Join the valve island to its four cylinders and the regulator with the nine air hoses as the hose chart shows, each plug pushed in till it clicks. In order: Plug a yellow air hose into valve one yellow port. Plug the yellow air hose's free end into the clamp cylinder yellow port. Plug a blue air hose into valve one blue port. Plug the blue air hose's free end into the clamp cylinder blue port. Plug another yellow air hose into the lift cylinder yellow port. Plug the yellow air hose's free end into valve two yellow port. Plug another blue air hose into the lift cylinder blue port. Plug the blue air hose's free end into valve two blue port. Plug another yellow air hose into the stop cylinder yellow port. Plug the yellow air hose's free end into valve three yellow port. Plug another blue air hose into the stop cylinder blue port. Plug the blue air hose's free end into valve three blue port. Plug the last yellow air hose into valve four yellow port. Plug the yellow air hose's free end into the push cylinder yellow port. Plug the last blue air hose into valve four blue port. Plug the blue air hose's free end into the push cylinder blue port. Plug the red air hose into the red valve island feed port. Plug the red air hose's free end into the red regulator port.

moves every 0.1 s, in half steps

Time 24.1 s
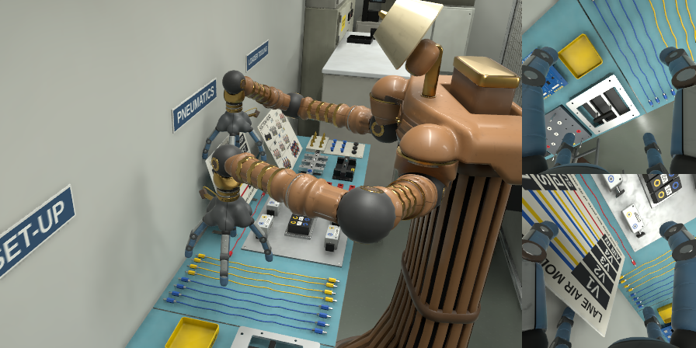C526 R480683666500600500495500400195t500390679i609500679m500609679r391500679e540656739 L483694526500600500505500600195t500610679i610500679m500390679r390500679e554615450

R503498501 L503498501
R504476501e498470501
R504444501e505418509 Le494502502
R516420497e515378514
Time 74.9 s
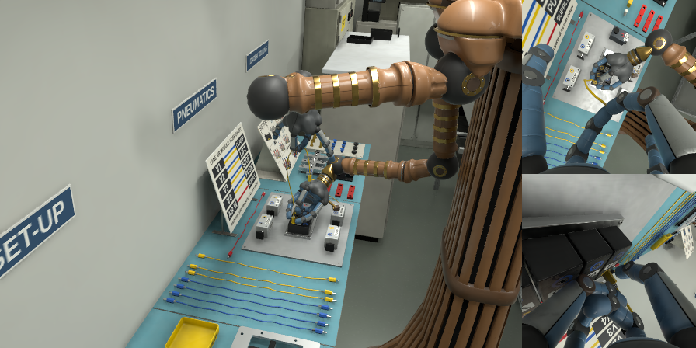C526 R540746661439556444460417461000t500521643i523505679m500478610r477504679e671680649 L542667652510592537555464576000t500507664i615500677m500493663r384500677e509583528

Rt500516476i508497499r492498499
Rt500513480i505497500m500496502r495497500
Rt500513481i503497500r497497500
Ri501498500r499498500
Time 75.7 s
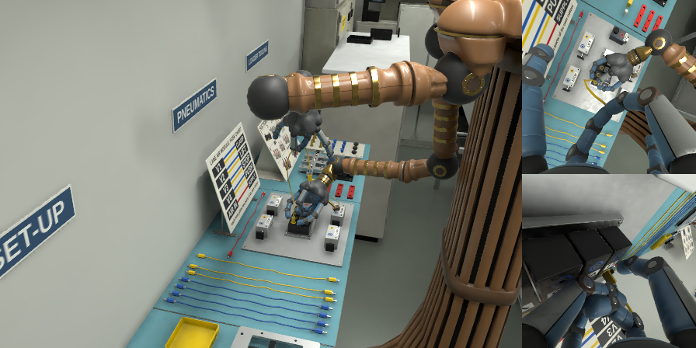C526 R540746661439556444460417461000t500521646i529501679m500478610r471501679e671680649 L542667652510592537555464576000t500507664i615500677m500493663r384500677e509583528

Rt500513479
Rt500513478
Rt500514475
Rt500516472m500497503
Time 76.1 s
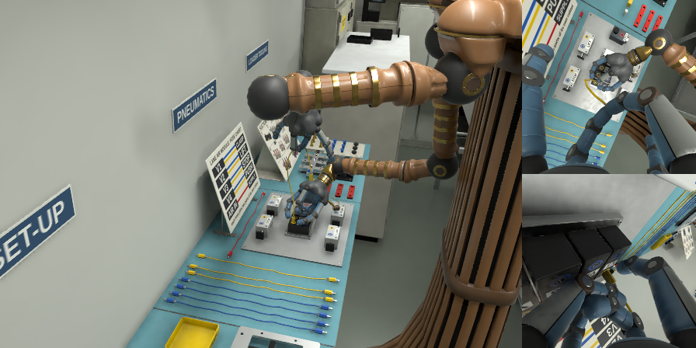C526 R540746661439556444460417461000t500521646i529501679m500477609r471501679e671680649 L542667652510592537555464576000t500507664i615500677m500493663r384500677e509583528

R511490507
R522474517
R523452519
R518434514
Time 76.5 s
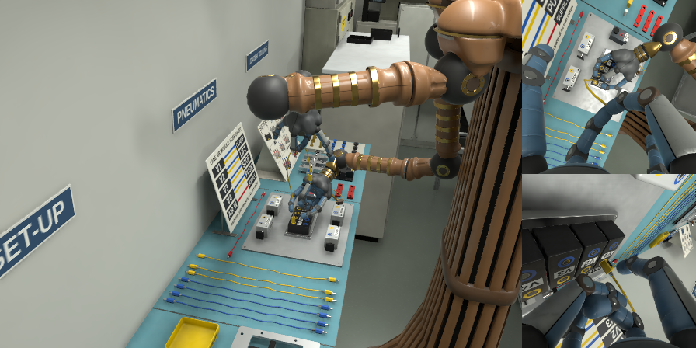C526 R544739664439556444460417461000t500521644i529501679m500478610r471501679e674680649 L542667653510592537555464576000t500507664i615500677m500493663r384500677e509583528

R512422509
R510418505
R508416505
R508414505m500497503
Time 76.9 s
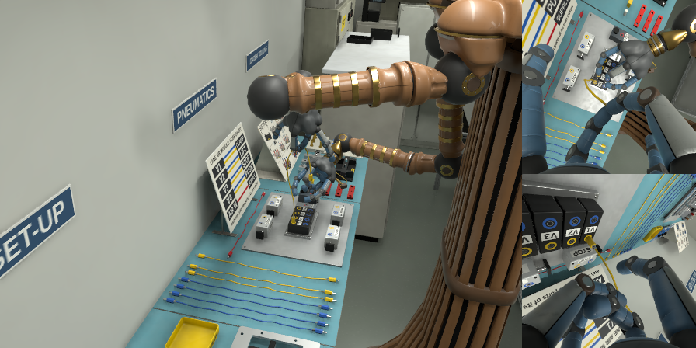C526 R546721666439556445459417461000t500521646i529501679m500477609r471501679e677679648 L542667652510592537555464576000t500507664i615500677m500493663r384500677e509583528

R508414505 L504500495
R508414505m500497503 L507500493499498498500
R514416503 L514502492
R522418498 L519502488497496499500
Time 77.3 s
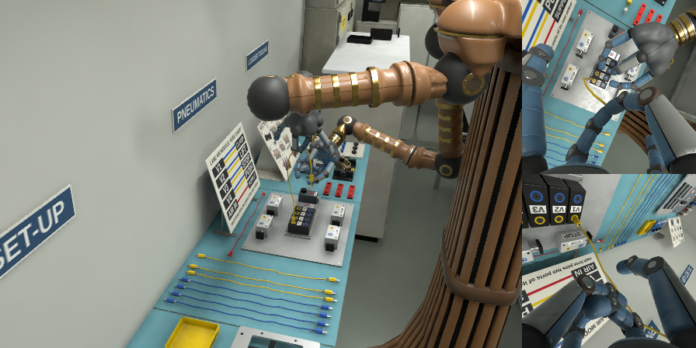C526 R548703667439556445459417461000t500522644i529501679m500478609r471501679e677679648 L544667651510593536554464576000t500507664i615500677m500493663r384500677e509583527

R540434485500496500500 L523502484497494499500
R559454473501494497500 L526504481497494499500
R572470467501494497500 L528506478497494499500
R577476464502494499500 L530506477496492498500
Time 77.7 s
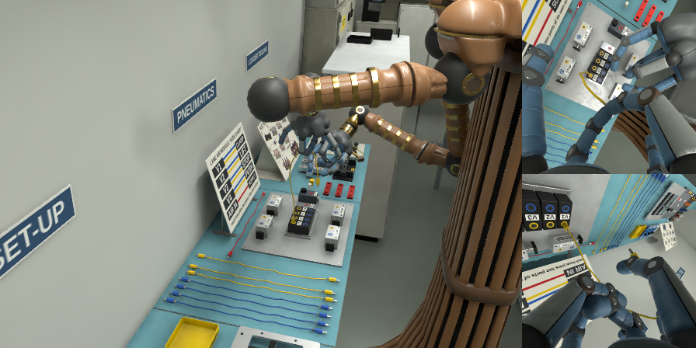C526 R561693662442558444459419458000t500522645i529501679m500478609r471501679e686677646 L549668647509593535549465580000t500507664i615500677m500493663r384500677e509583527

R577478464502492499500 L532506476496492498500
R576478462501492497500 L533506477494494499500
R574480464501492497500 L533506477494494499500
R574480464501492497500 L531506478496492498500
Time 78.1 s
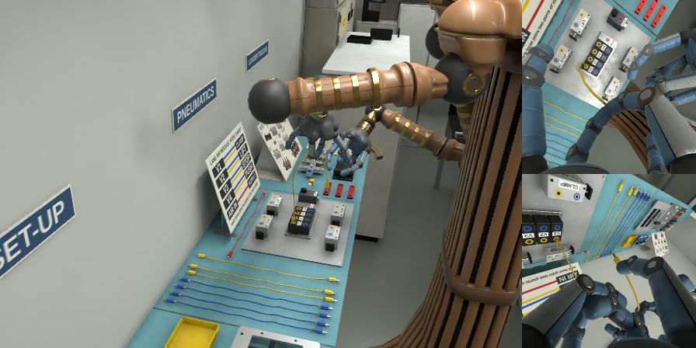C526 R578689654445560442460420455000t500522643i529501679m500478609r471501679e701670642 L556670642509594532544468584000t500507664i615500677m500493663r384500677e509585526

R563482461501494497500 L531506478496492498500
R548484456501494497500 L528506480496494498500
R519490458 L524506482496494498500
R491496463 L521504485
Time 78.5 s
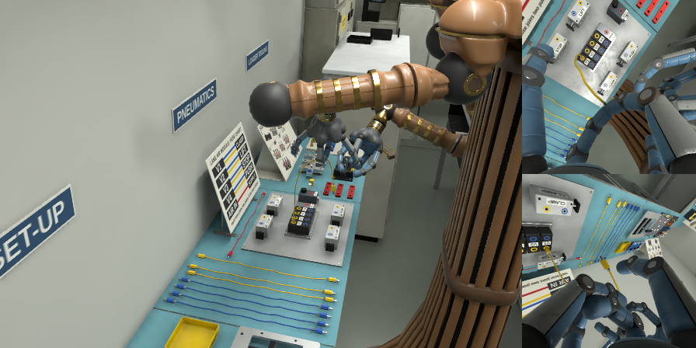C526 R585686645448562441460421453000t500522645i529501679m500478609r471501679e712664639 L562671638509595530539469587000t500507664i615500677m500493663r384500677e510586526

R484498477 L514504489497498499500
L509502492
hold
hold
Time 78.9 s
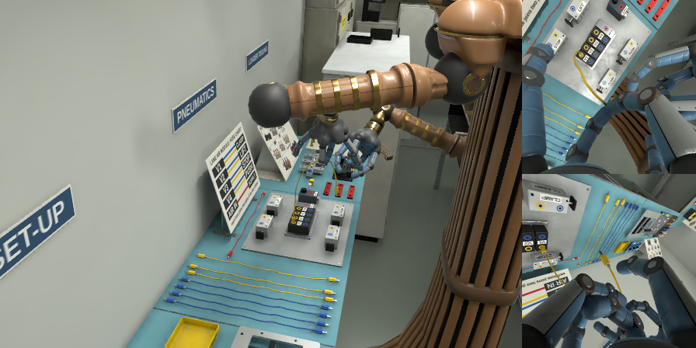C526 R583686644448561441460421453000t500522644i529501679m500478609r471501679e711665639 L563672637509595529539470587000t500507664i615500677m500493663r384500677e510587526

L503498498500498500500
hold
hold
hold
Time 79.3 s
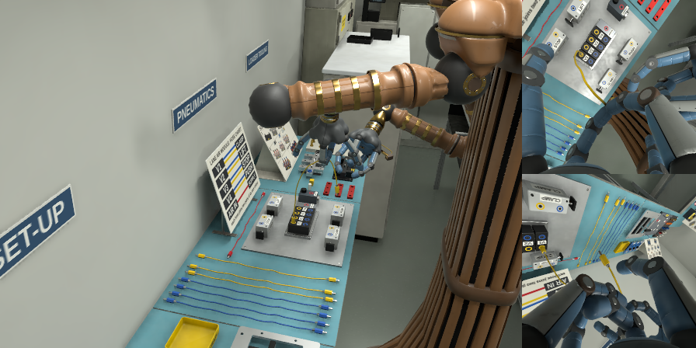C526 R583686644448561441460421453000t500522644i529501679m500478609r471501679e711665639 L563672637509595529538470587000t500507664i615500677m500493663r384500677e510587526

hold
hold
hold
Rm500497503
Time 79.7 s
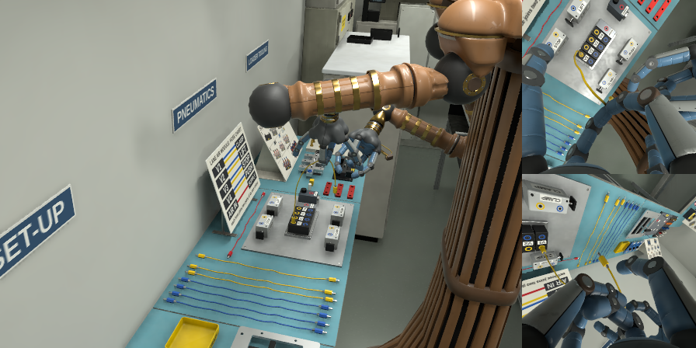C526 R583686644448561440460421454000t500521646i529501679m500477608r471501679e711665639 L563672637509595529538470587000t500507664i615500677m500493663r384500677e510587526

hold
R496506493501500497500
R485518488500500493500
R476528484501500490500
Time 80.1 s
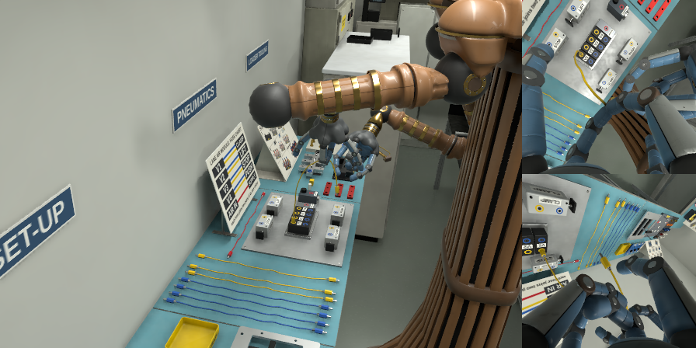C526 R581689642450563440457422454000t500522644i529501679m500478609r471501679e709666640 L563672637509595529538470587000t500507664i615500677m500493663r384500677e510587526

R471530480503500489500
R473528479502500492500
R477522479501500494500
R482516478
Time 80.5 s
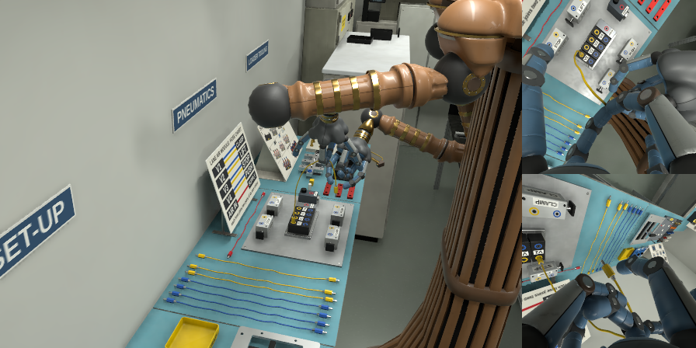C526 R575695638454566441453425453000t500522645i529501679m500478608r471501679e703669643 L563672637509595529538470588000t500507664i615500677m500493663r384500677e510587526

R484512477m500497503
R488506481
hold
R501500497
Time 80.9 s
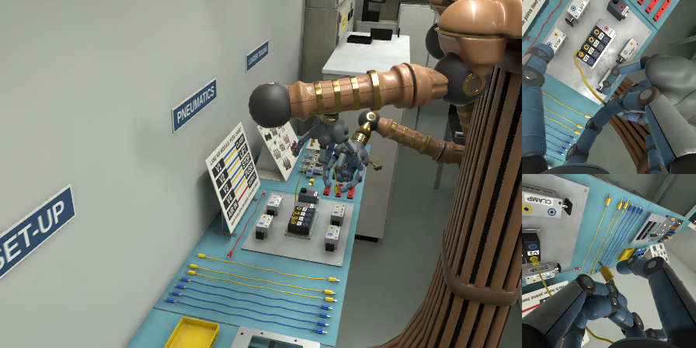C526 R572696635454567441453426453000t500522643i529501679m500478609r471501679e702670643 L563672637509595529538470587000t500507664i615500677m500493663r384500677e510587526

hold
hold
hold
hold
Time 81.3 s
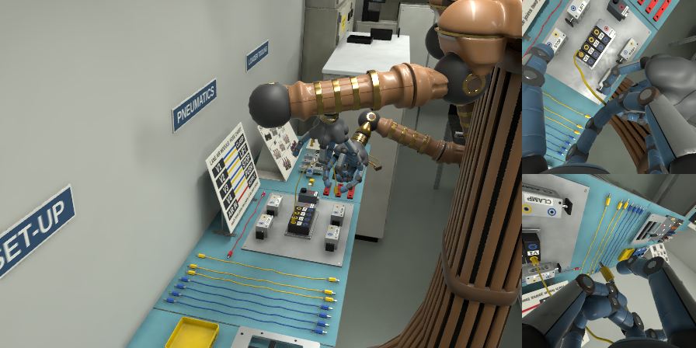C526 R572696635454566441453426453000t500522645i529501679m500478608r471501679e702670643 L563672637509595529538470587000t500507664i615500677m500493663r384500677e510587526

hold
Rm500497503
Ri492499500r508499500
hold
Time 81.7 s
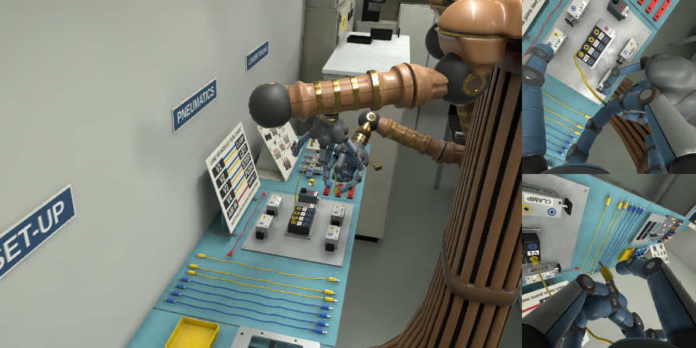C526 R572696635454566441453426453000t500522643i526500679m500478609r474500679e702670643 L563672637509595529538470587000t500507664i615500677m500493663r384500677e510587526

Ri492500500r508500500
Ri492500500r508500500
Ri491500499r509500499
Ri490500498r511500498
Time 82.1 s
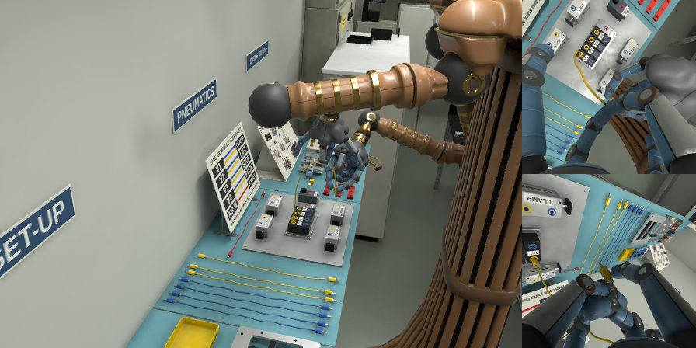C526 R572696635454566441453426453000t500522644i516500679m500478608r484500679e702670643 L563672637509595529538470587000t500507664i615500677m500493663r384500677e510587526

Ri488500496r512500496
Ri487500495r514500494
Ri486500493r515500492
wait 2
Ri484500492r518500490
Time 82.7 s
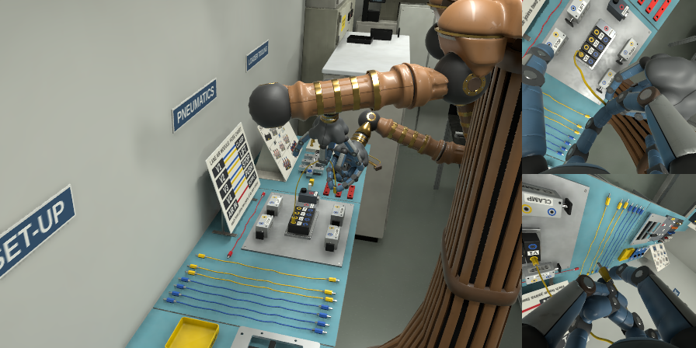C526 R572696635454566441453426453000t500522643i514500680m500478609r486500680e702670643 L563672637509595529538470587000t500507664i615500677m500493663r384500677e510587526

Ri482500489
Rm500497502
hold
Ri483500490r518500489
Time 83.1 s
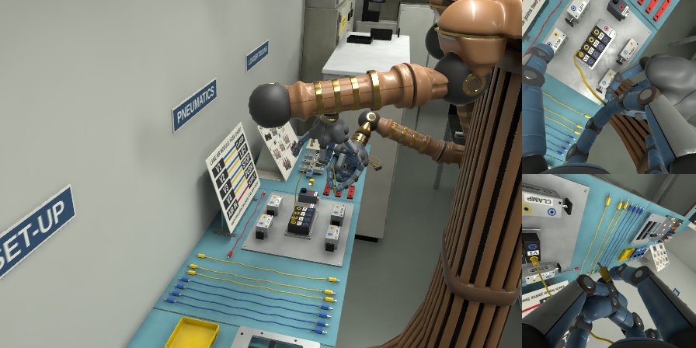C526 R572696635454566441453426453000t500522643i513500680m500478609r486500680e702670643 L563672637509595529538470587000t500507664i615500677m500493663r384500677e510587526

hold
hold
hold
hold
R506522501499504503500 L502524499501502502500
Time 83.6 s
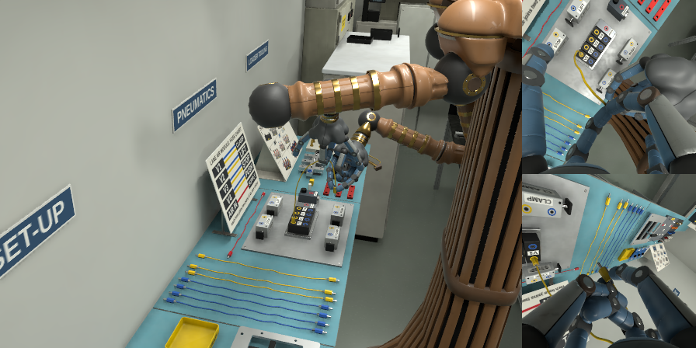C526 R572696635454566441453426453000t500522644i513500680m500478608r487500680e702670643 L563672637509595529538470587000t500507664i615500677m500493663r384500677e510587526

R509546504499510506500 L501552502
R512564509498512508500 L500572504501504502500
R515572517497514511500 L500580512
R517578534499512510500 L502584529501504502500
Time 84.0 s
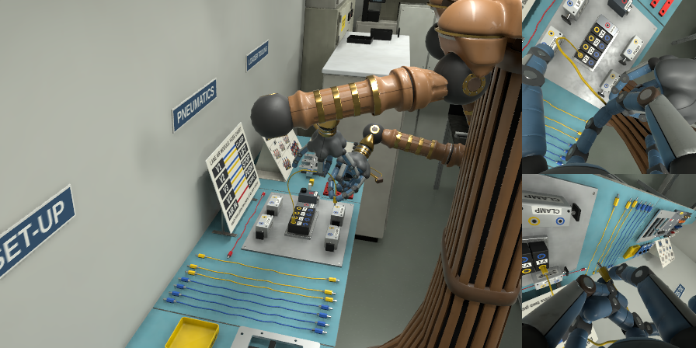C526 R574709637446563444454422458000t500523644i514500680m500479608r487500680e709666640 L562686639508595529540470586000t500507664i615500677m500493663r384500677e511596528

R518580552500510507500 L509584549
R514574564 L511576559
R513568563 L511568559
R506562541 L506562541
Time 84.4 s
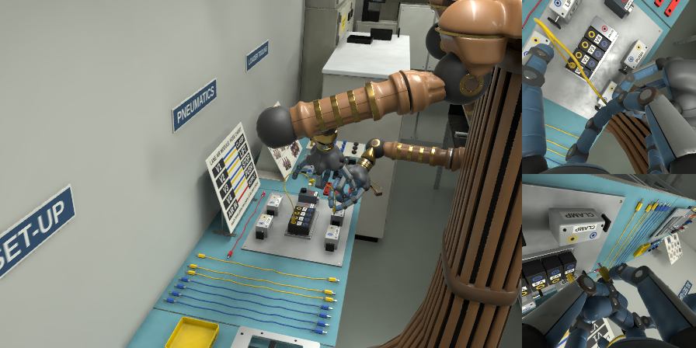C526 R577725650442560446455420460000t500522642i514500680m500479608r487500680e709666640 L564704651509595529541470586000t500507664i615500677m500493663r384500677e515607540

R502560515 L503558517
R499550498 L500548500
R499536494 L497536492
R500518496 L500518493
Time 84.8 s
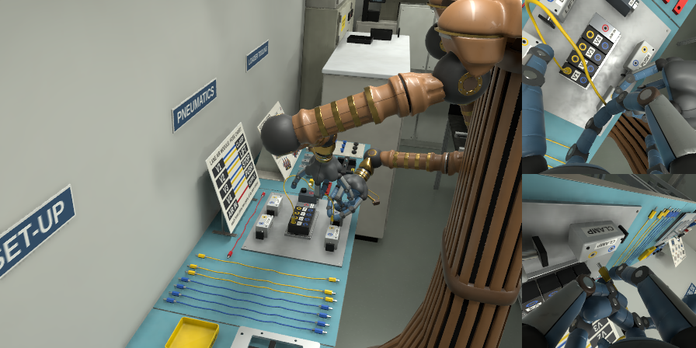C526 R576737652442560446455420460000t500522644i514500680m500478608r487500680e706668641 L564715653509595529542470586000t500507664i615500677m500493663r384500677e517613543

R502506499 L501506497
hold
hold
R501502497 L502502499
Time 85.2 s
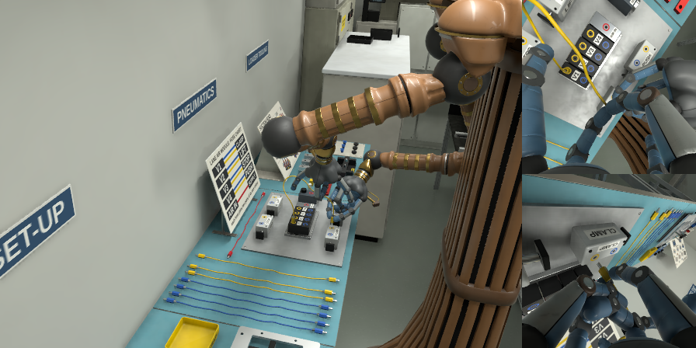C526 R576738652442561446454421460000t500523644i514500680m500479608r487500680e706668641 L564716653508595530541470586000t500507664i615500677m500493663r384500677e518614543

R500506496502500499500 L501506497
R500508496 L502508496
R501508497 L502508496
R501506497 L503508498
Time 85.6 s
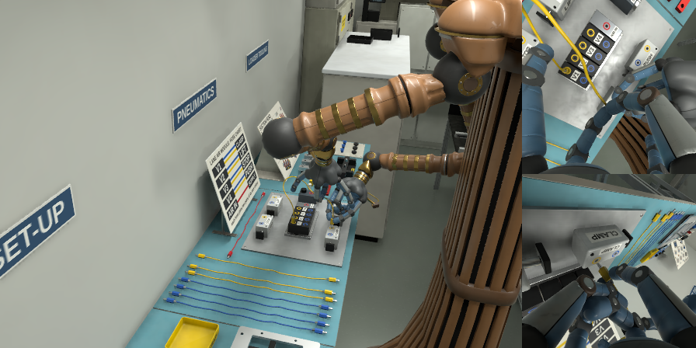C526 R576740652442562446454421459000t500522642i514500680m500479608r487500680e705668641 L564718653508595530541470586000t500507664i615500677m500493663r384500677e518615543

R502506499 L502506499
R502506499 L502506499
R502506499 L502506499
R502508496 L503508498
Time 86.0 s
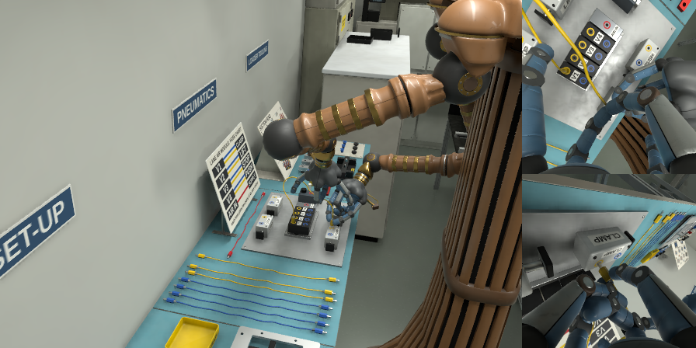C526 R576741652442561446454421459000t500522644i514500680m500478608r487500680e705668641 L564719653508595530541470586000t500507664i615500677m500493663r384500677e519616543

R502510496 L501510497
R502512499 L501510497
R502514499 L501508497
R502516499
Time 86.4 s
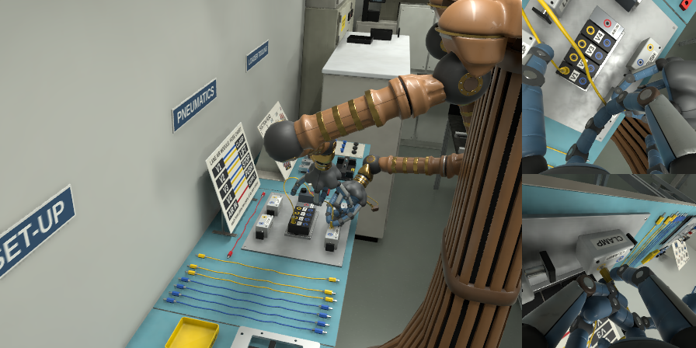C526 R576743652442561446454421460000t500523643i514503680m500478608r487502679e704669641 L564721653508595530541470586000t500507664i615500677m500493663r384500677e519617543

R503518498
R504516500 L502500499
R503516498
hold
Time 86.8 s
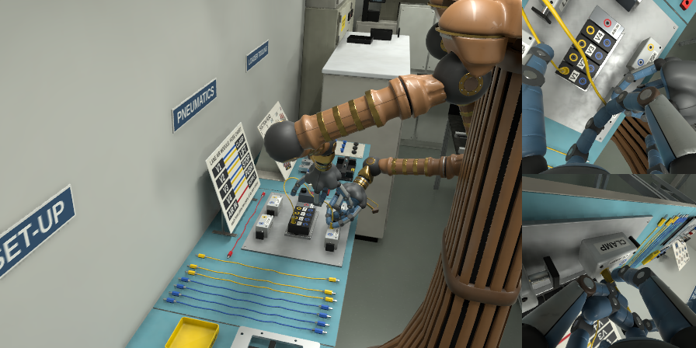C526 R577745652442561446454421460000t500523642i514505679m500479608r487505679e704669642 L564722653508595530541470586000t500507664i615500677m500493663r384500677e519617543

hold
hold
hold
Ri505499500m500497502r494500500
Ri508500501r492500501
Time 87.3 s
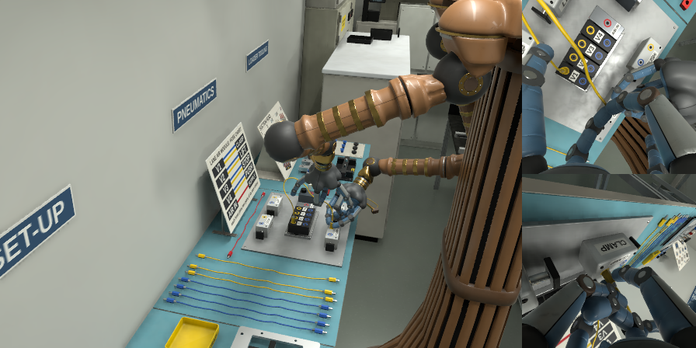C526 R577746652442561446454421460000t500522643i516505679m500478608r485505679e704669642 L564722653508595530541470586000t500507664i615500677m500493663r384500677e519617543

Ri508500501r492500501
Ri508500500r492499500
Ri508497500r492497500
Ri508496500r492496500
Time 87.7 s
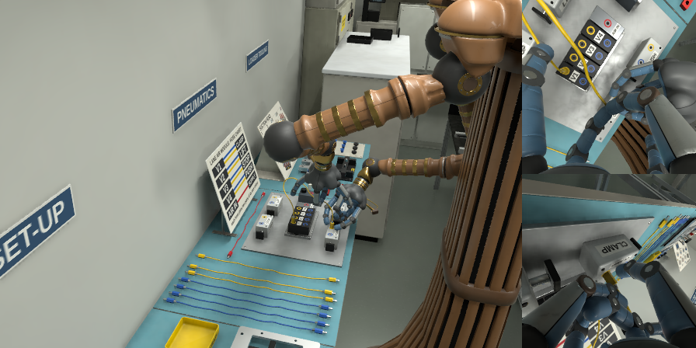C526 R577746652442561446454421459000t500523643i526503679m500479608r475503679e704669642 L564722653508595530541470586000t500507664i615500677m500493663r384500677e519617543

Ri506496500r494497500
hold
Rr498499500
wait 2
Rm500497503
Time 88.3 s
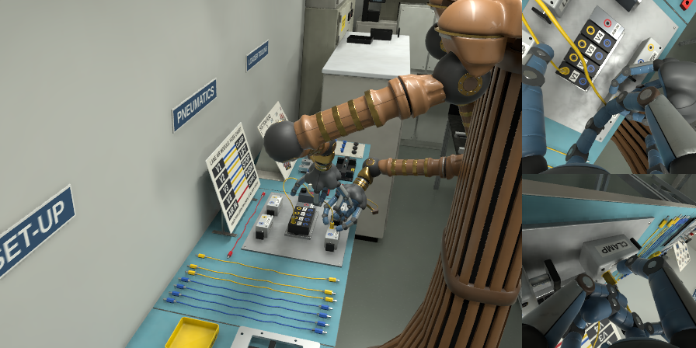C526 R577746652442561446454421459000t500522644i530500679m500478606r470500679e704669642 L564722653508595530541470586000t500507664i615500677m500493663r384500677e519617543

R503498501m500497503 L503500493
R511490507 L509506480501494497500
R518480514 L516514464501488494500
R527470521 L520520452501484494500
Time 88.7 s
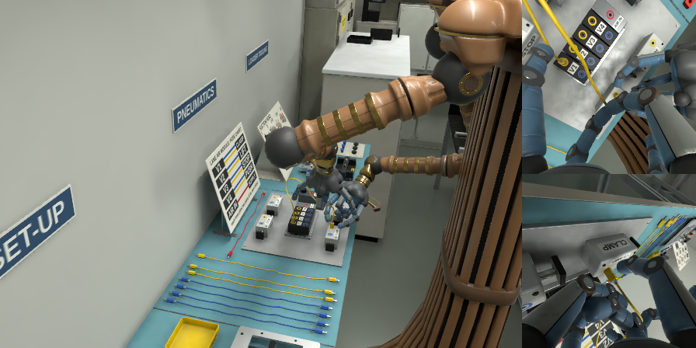C526 R579744654442562446454421459000t500523643i530500679m500479607r470500679e705668641 L566724648509595531535468588000t500507664i615500677m500493663r384500677e520619539

R532466525 L522522449503482493500
R530466526 L521520454503484493500
R529470524 L517516466502488496500
R523474521 L509510480
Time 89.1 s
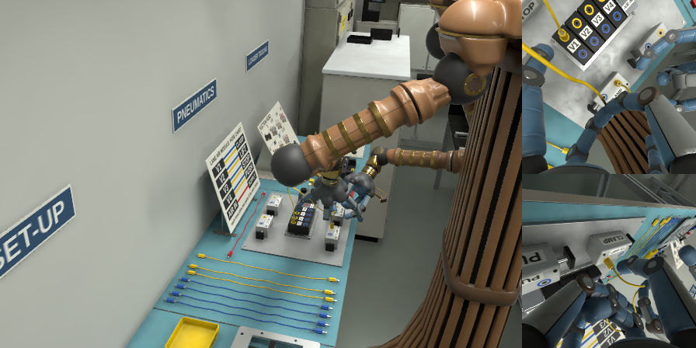C526 R586737660442562447454421459000t500523644i530500679m500478606r470500679e709666641 L569728639509594533525465591000t500507664i615500677m500493663r384500677e524626527

R518482517
R511490510
hold
hold
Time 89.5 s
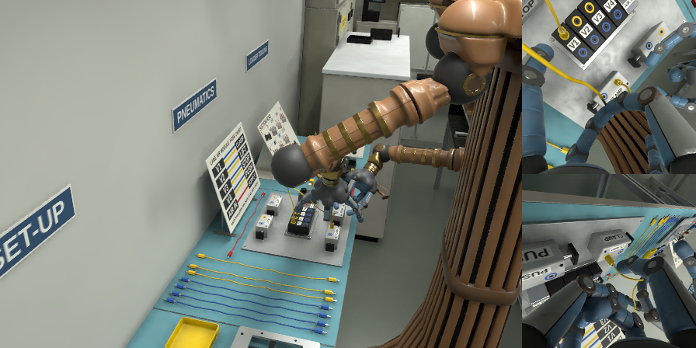C526 R587735662442562446454421459000t500523642i530500679m500479607r470500679e710665641 L569728639509594533525466591000t500507664i615500677m500493663r384500677e524627526

hold
hold
Lt500494494m500509499
Lt500513503m500484510
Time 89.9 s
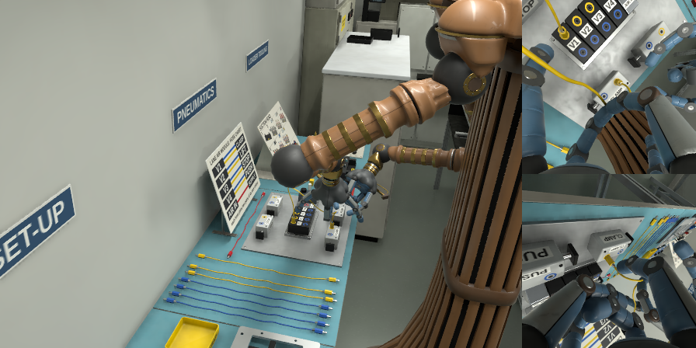C526 R587735662442561446454421459000t500523644i530500679m500478606r470500679e710665641 L569728639509594533525466591000t500509665i615500677m500494665r384500677e524627526

Lt500528515m500485509
Lt500534518m500486506
Lt500537514m500487504
Lt500540508m500487504
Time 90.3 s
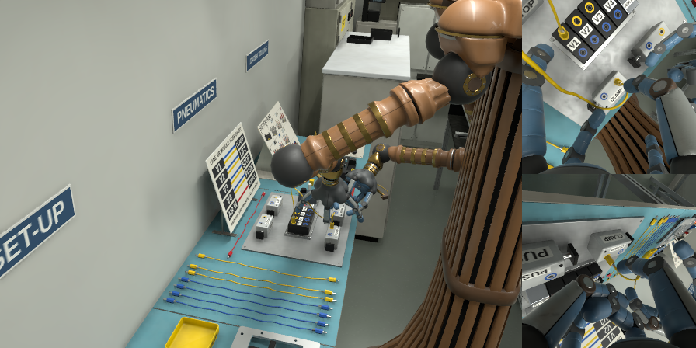C526 R587735662442561446454421459000t500523642i530500679m500479607r470500679e710665641 L569728639509594533525466591057t500552684i615500677m500475674r384500677e524627527

Lt500540503m500486504
Lt500537498m500486503
Lt500532493m500487502
Lt500528492m500487502
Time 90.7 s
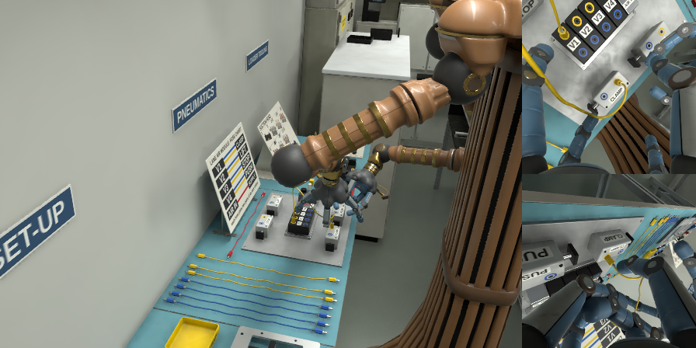C526 R587735662442561446454421459000t500523643i530500679m500478606r470500679e710665641 L569728639509594533525466591122t500600681i615500677m500458678r384500677e524627527

Lt500519494m500486502
Lt500512496m500489501
Lt500509497
Lt500505498
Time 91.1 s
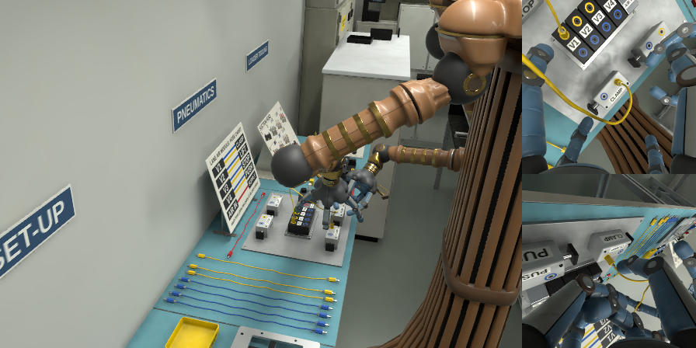C526 R587735662442561446454421459000t500523643i530500679m500478606r470500679e710665641 L569728639509594533525466591153t500619675i615500677m500446679r384500677e524627527

R506496501 L501494497t500501500
R518480514 L501468497t500498501
R534464528 L502436499t500497501
R546452540 L502414499
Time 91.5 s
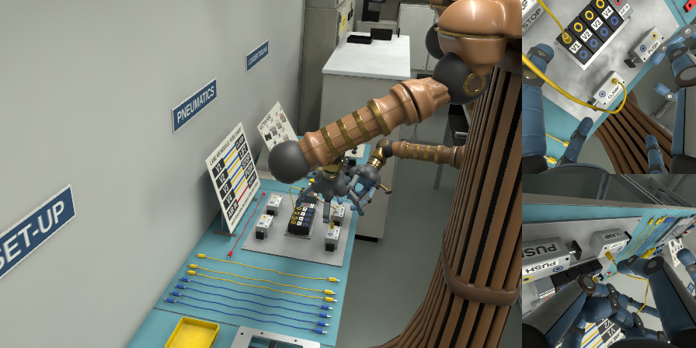C526 R592730666442562447454421459000t500523643i530500679m500478606r470500679e713664641 L569719639509594533525466591151t500617676i615500677m500446679r384500677e522623526

R552444546 L503406498
R553440547 L502402499
R549436545 L502402499
R537426533 L502410499499500498500
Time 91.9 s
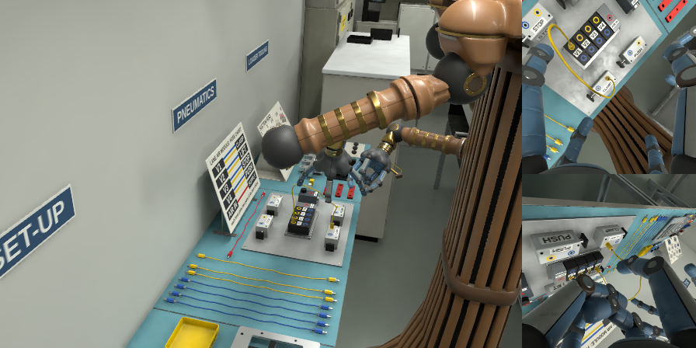C526 R603716677442562447454421459000t500522644i530500679m500478606r470500679e718661641 L569698639509594533525465591151t500616676i615500677m500446679r384500677e517613525

R525416522 L502426499
R514410510 L503458498
R506408501 L502486496
R501416497
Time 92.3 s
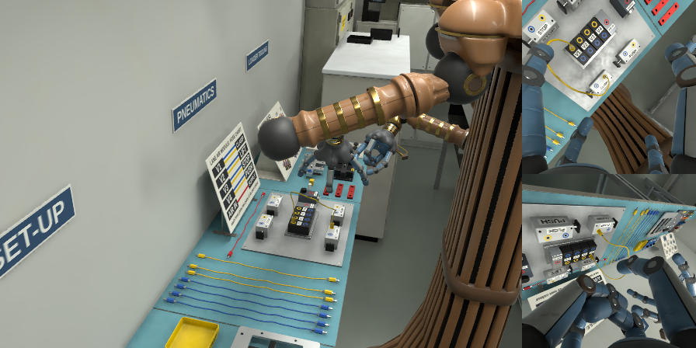C526 R606697679442562447453422459000t500523642i530500679m500478606r470500679e720659642 L569690639509594533524466591151t500616676i615500677m500446679r384500677e515608525

R500430496
R500458496 L502498499
hold
hold
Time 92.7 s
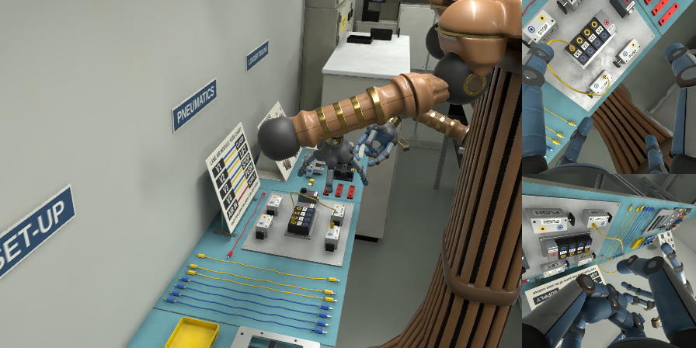C526 R606690679442562447454421459000t500523644i530500679m500478606r470500679e720659643 L569690639509594533524466591151t500616676i615500677m500446679r384500677e515608525

hold
hold
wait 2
R501498494
hold
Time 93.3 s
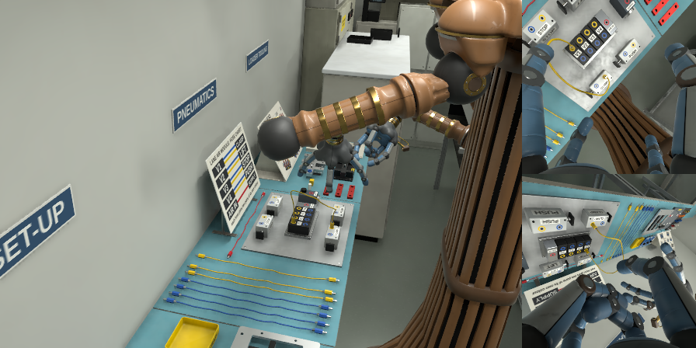C526 R605690679442561446454421459000t500523643i530500679m500478606r470500679e720659643 L569690639509594533524466591151t500616676i615500677m500446679r384500677e515608525

hold
hold
L489504474497500502500t500485503i531500480m500506500r470500480
L475508448494502501500t500480502m500511496
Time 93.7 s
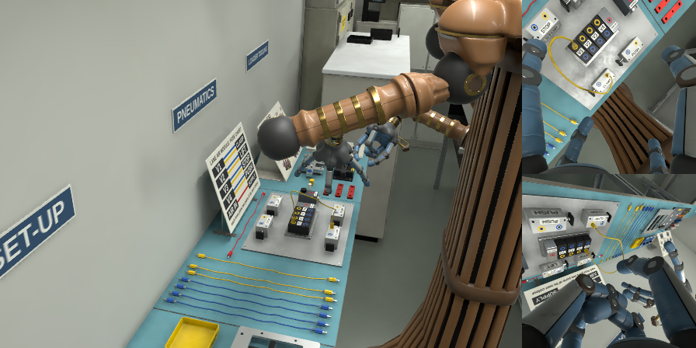C526 R606690679442561446454421459000t500523644i530500679m500478605r470500679e720659643 L567691636509595531525468591138t500607678i633500668m500449679r368500668e515607524

L464510426492502503500t500481501m500512493
L458512413490504504500t500487500i507500494m500510492r492500494
L454514406488504503500t500489500m500511488
L451514406488502503500t500488500m500512491e501450438
